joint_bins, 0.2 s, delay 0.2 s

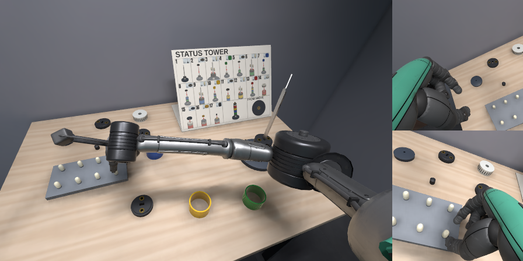R joints 71 22 -77 103 28 -79 93, 530 58 831, 5 29 -96, 98 -18 0, 12, tips 15 28 125, 16 66 125, 6 43 74, -10 40 66, -22 39 60. L joints 81 66 -39 103 81 -85 37, 544 283 1099, 1 -29 -96, -100 0 -1, 13, tips 15 -27 125, 15 -66 126, 6 -43 75, -10 -41 66, -21 -39 59. Torso joints 204. Base. Head -19 33. Camera 160 -29 1257, 69 -28 -67, -33 -94 6

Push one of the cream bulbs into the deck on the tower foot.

127 128 127 126 127 130 128 31 128 128 128 128 128 128 128 128 128 128 128 128 128 128 128 128 128 128 128 128 128 128 33 128 128 128 128 128 128 128 128 128 128 128 128 128 128 128 128 128 128 128 128 128
